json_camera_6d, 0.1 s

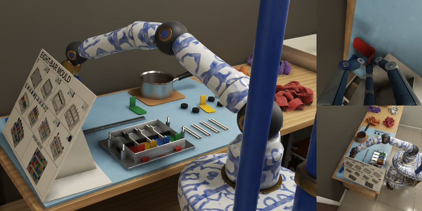R -378 17 1504, -50 73 47, 41 68 -61, 7, tips 0 -13 147, 8 6 147, -9 6 147. Base. Camera 701, 4 -91 -41
{"arm": {"position": [-0.378, 0.017, 1.504], "rotation": [0.765, 0.111, 0.634, 0.408, 0.679, -0.611], "gripper": 0.007, "thumb": [0.000, -0.013, 0.147], "index": [0.008, 0.006, 0.147], "middle": [-0.009, 0.006, 0.147]}, "base": [0.000, 0.000, 0.000]}

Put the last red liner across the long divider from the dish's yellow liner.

{"arm": {"position": [-0.378, 0.017, 1.504], "rotation": [0.761, 0.109, 0.639, 0.414, 0.678, -0.608], "gripper": 0.000, "thumb": [0.000, -0.008, 0.145], "index": [0.003, 0.001, 0.144], "middle": [-0.006, 0.003, 0.145]}, "base": [0.000, 0.000, 0.000]}
